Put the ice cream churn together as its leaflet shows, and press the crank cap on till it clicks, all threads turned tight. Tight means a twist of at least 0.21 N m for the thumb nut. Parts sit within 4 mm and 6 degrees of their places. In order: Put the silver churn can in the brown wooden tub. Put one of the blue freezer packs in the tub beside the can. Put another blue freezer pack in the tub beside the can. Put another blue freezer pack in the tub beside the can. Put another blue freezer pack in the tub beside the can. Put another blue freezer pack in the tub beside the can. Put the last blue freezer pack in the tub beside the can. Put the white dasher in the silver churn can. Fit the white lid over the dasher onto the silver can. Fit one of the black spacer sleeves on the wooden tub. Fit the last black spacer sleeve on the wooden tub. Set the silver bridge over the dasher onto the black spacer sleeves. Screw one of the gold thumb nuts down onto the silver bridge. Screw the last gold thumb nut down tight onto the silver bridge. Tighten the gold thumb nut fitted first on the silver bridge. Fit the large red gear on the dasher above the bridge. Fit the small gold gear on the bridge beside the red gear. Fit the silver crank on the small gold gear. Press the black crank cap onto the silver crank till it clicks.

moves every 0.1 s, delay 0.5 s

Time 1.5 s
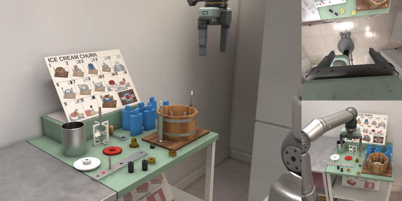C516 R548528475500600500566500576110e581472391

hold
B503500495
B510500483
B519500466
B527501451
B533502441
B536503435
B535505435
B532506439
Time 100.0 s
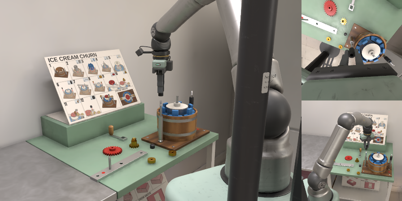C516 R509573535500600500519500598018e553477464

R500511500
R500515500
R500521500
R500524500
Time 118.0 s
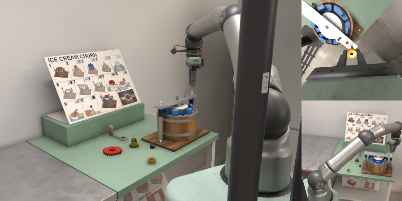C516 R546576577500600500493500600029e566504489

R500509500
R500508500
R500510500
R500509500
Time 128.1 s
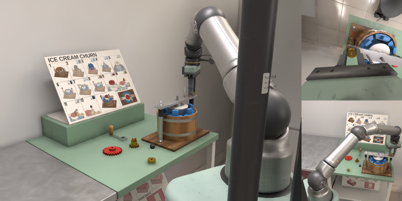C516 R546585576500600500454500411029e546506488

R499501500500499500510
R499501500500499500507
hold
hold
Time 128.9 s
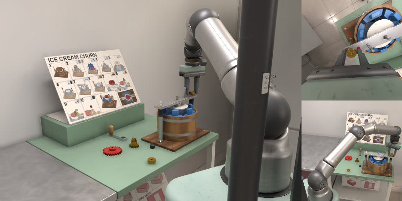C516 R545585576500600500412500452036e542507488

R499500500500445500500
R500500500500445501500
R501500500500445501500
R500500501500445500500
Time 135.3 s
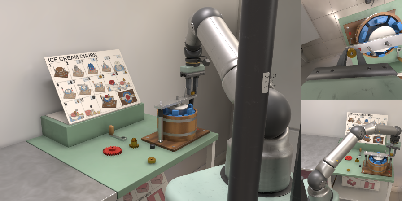C516 R546585576500600500417500444029e544506488

R499500500500500500507
hold
hold
R500501500500496500500
R500501500500476500500
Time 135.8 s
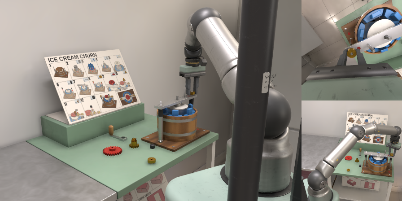C516 R546585576500600500412500452029e543506488

R501500500500455500500
R501499500500447500500
R500500500500445500500
R500500500500445500500
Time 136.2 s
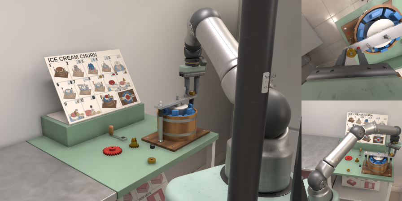C516 R545585576500600500413500450036e543506488

R501500500500446500500
R500500500500445500500
R499500500499445500500
R500499500499446500500
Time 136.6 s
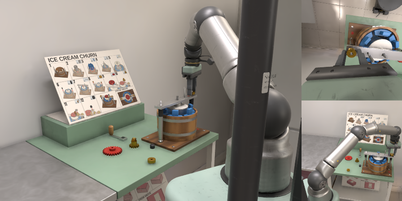C516 R545585576500600500461500408036e546505488

R501500500500445500500
R501500500500445500500
R500500500500445500500
R499500500500446500500
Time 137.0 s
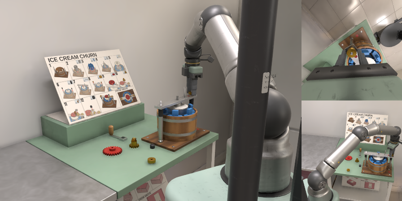C516 R545585576500600500552500415036e552505489

R500500500500446500500
R500500500500445500500
R500500500500445500500
R500500499500445500500
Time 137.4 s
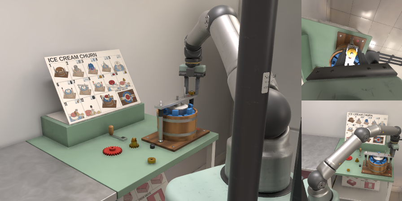C516 R545585577500600500596500473036e555505489

R500500500500445500500
R500500500500446500500e513505503
R500500500500446500500
R501501500500445500500
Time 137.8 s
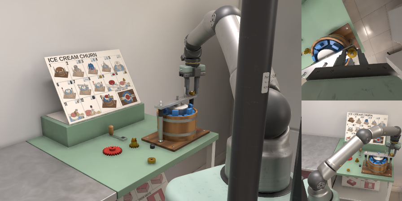C516 R545585576500600500578500562036e561505490

R500500500500445500500
R499500500500445500500
R500500500500446500500
R500501500500446500500
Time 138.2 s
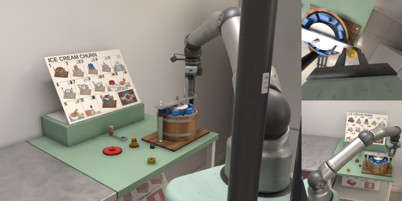C516 R545585576500600500506500600036e566506491

R500500500500449500500
R500500500500468500500
hold
hold
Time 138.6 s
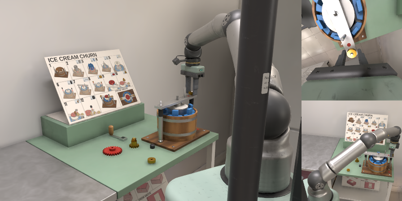C516 R545585576500600500437500577036e569508491

hold
R499500500500500500478
hold
hold
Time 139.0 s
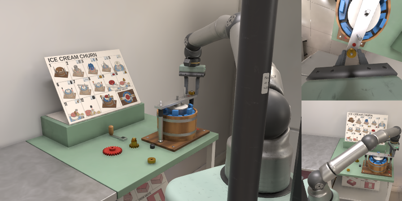C516 R545585576500600500404500528036e573510492

hold
R499500500500504500500
R499500500500524500500
R499500500500544500500
R499500500500553500500
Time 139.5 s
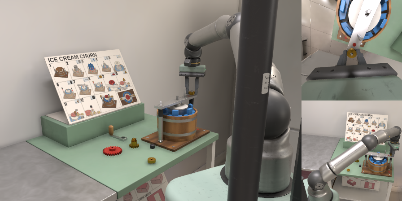C516 R545586576500600500404500528029e572510492

R499500500500555500500
R500500500500555500500e494496499
R500500500500555500500
R500500500500555500500
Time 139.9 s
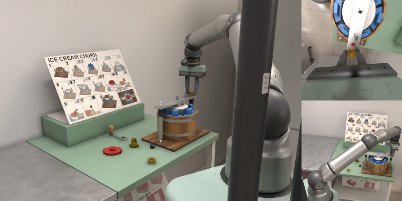C516 R545586576500600500414500551029e572509492

R500500500500555500500
R500500500500555500500
R500500499500555500500
R500500499500555500500
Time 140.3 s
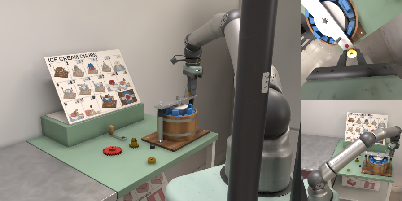C516 R545586577500600500492500600029e567507491

R500500499500555500500
R499500499500555500500
R499500499499555500500
R499500499499554500500
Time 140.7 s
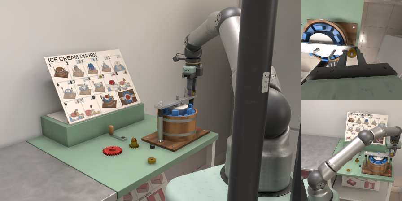C516 R545586577500600500561500579029e564506491

R499500499500554500500
R499500499500555500500
R499500499499555500500
R499500499499555500500
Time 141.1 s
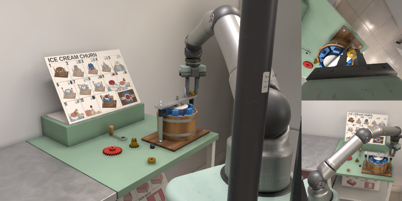C516 R545586577500600500600500506029e559504490

R499500499500555500500
R499500499500554500500e492501499
R499500499500554500500
R498500500500555500500
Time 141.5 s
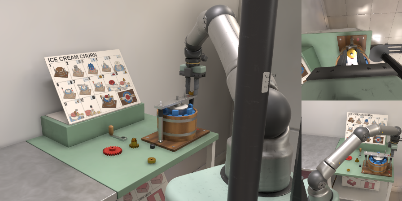C516 R546586577500600500571500430029e554504489

R498500500500555500500
R499500500500554500500
R499500500500551500500
R499500500500531500500
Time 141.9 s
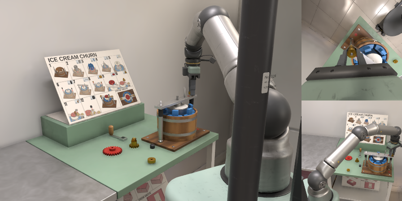C516 R546586577500600500495500400029e549505489

R499500500500511500500
hold
hold
R499500500500499500510
